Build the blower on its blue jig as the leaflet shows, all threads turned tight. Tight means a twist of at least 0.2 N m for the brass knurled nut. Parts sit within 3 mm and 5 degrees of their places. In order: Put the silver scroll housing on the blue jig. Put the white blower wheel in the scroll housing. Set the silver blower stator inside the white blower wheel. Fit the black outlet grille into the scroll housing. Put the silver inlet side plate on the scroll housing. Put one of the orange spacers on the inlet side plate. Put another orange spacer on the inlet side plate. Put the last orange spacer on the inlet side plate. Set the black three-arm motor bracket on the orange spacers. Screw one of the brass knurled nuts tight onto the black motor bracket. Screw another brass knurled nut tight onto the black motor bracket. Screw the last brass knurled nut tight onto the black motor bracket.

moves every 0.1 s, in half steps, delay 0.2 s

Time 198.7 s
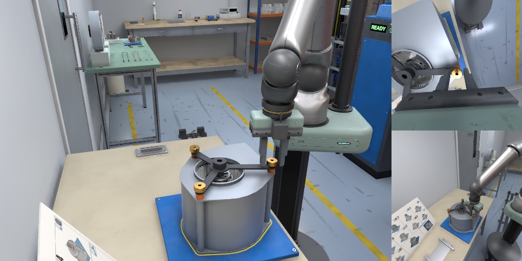C524 R544598414499600501594500533033e580484475

R500500500500384500500e490498507
R500500500500384500500
R500500500501384498500
R500500500501384498500
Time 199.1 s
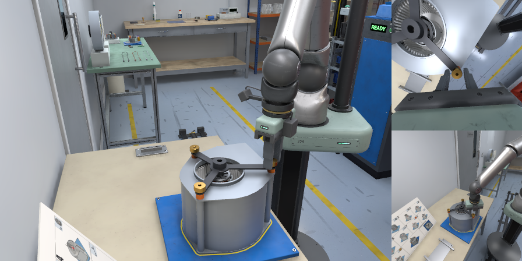C524 R544598414499600501544500590033e577484477

R500500500500386500500
R500500500500384500500
R500500500500392500500
R500500500500434500500
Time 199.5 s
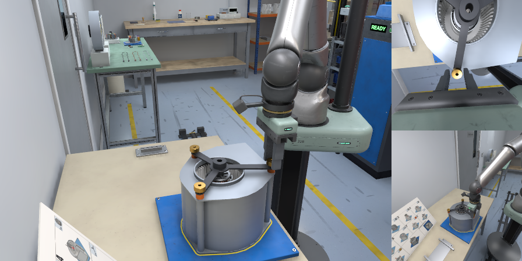C524 R544598414499600501457499590033e572484479

R500500500500478500467
R500500500
hold
hold
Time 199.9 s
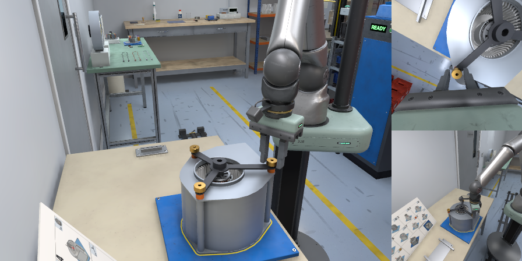C524 R544598414499600501424499565024e571484480

hold
hold
R500500500500550500500
R500500500500600500500
R500500500500614500500
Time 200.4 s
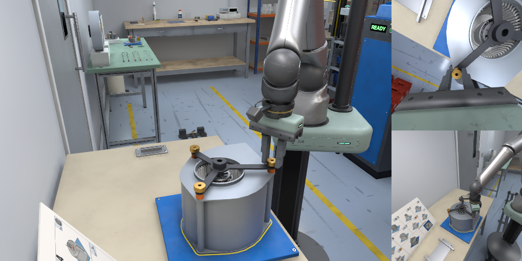C524 R544598414499600501436499577024e572484479

R500500500500616500500
R500500500499616502500
R500500500499616502500
R500500500499616502500
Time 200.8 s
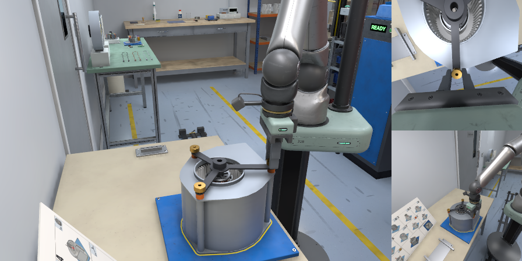C524 R544598414500600501520499598024e576484477

R500500500500616500500
R500500500500616500500
R500500500499616502500
R500500500499614502500
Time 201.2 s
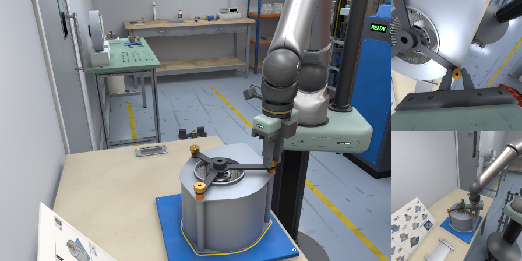C524 R544598414500600501589500546024e579484475

R500500500499614502500
R500500500499616502500
R500500500500616500500e525504486
R500500500500616500500
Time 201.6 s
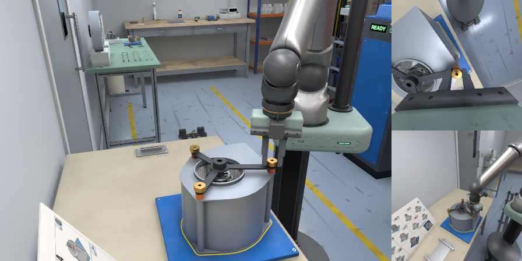C524 R544598414499600501591501460024e583484473

R500500500499616502500
R500500500499616502500
R500500500499616502500
R500500500499616502500
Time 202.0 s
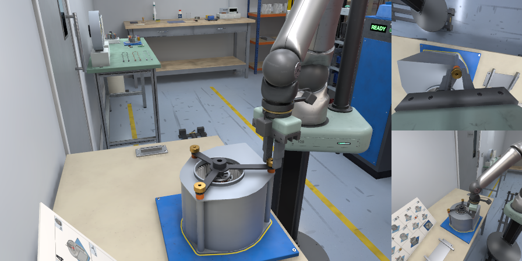C524 R544598414500600501525501403023e589485470

R500500500499616502500
R500500500499614502500
R500500500499616502500
R500500500499616502500
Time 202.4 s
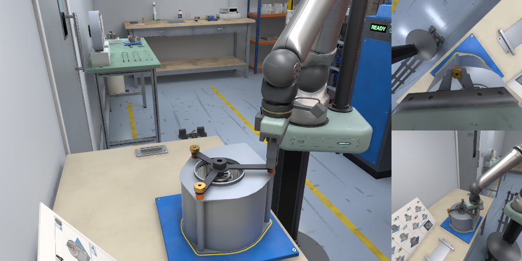C524 R544598414500600501440501420023e594486467

R500500500499614502500
R500500500499616502500
R500500500499608502500e539516474
R500500500499566502500
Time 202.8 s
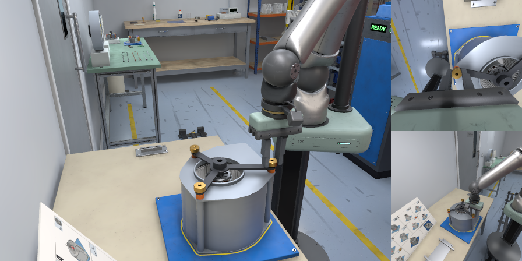C524 R544598414501600501400501497023e600489463

R500500500501522502510
hold
hold
hold
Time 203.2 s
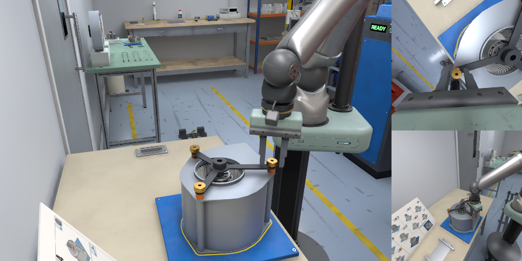C524 R544598414500600501403500526033e604490460

R500500500500492500500
R500500500500452500500
R500500500500410500500
R498500501500394500500
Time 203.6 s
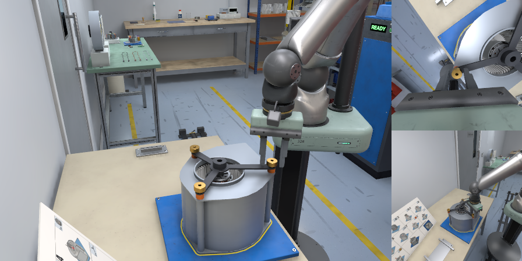C524 R544598414500600501401499510033e602490461

R498500499501392498500
R500500500501390498500
R500500500500390500500
R500500500500392500500
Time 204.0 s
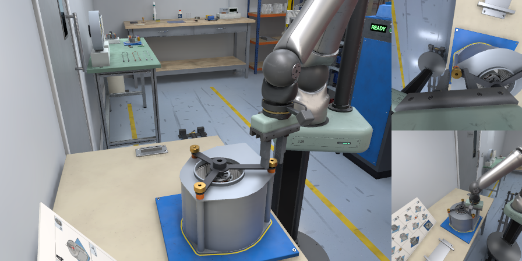C524 R544598414500600501426500433033e595487466

R500500500501392498500
R500500500501390498500
R500500500500390500500
R500500500500392500500
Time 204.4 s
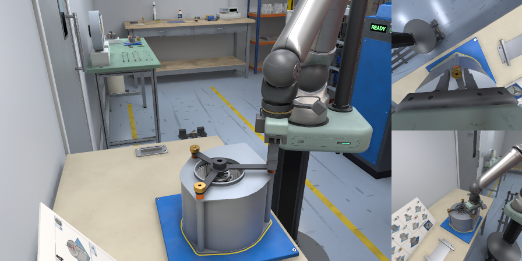C524 R544598414500600501501501400033e590485470

R500498500502392499500
R500498500502390499500
R500500500500390500500
R500502500500390500500
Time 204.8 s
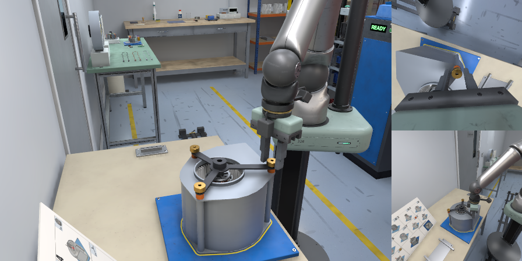C524 R544598414500600501576501435033e585484472

R500500500501392498500
R500500500501392498500
R500500500500390500500
R500500500500390500500
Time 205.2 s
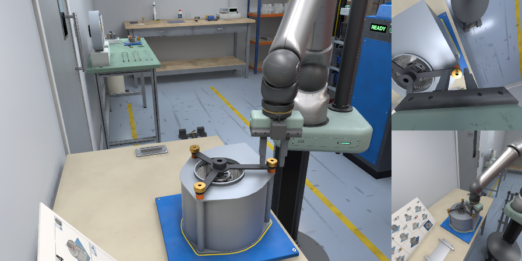C524 R544598414500600501599500513033e581484474

R500500500500392500500
R500500500500392500500
R500500500502398501500
R500500500502436501500
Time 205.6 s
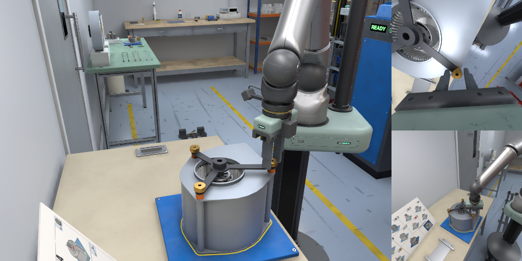C524 R544598414499600500556500583033e577484477

R500500500501480498467
hold
R500500500500500500500
hold
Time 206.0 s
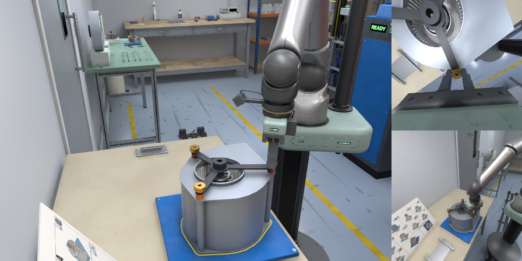C524 R544598414500600501531499595024e576484477

hold
hold
R500500500500538500500
R500500500500576500500
R500500500499588502500
